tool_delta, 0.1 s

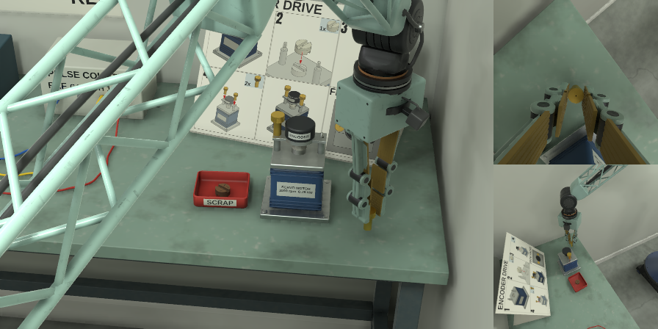R 210 841 1128, 0 100 0, -80 0 -60, 22. Base. Camera 909, 0 56 83, 100 0 0

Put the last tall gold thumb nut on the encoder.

R499499462500500475478 B500500500
